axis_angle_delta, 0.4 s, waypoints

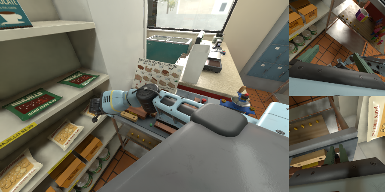R 620 -115 855, 30 -40 -87, 88 47 9, 16. L 188 209 778, 47 -57 -67, -63 -75 20, 110. Base. Head -34 41. Camera 121 -47 1420, 62 -42 -66, -56 -83 0

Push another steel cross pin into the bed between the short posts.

right position: 1.8 -3.4 0.0; gripper: 0.0
base: 0.0 0.0 0.0
head: -0.1 0.0
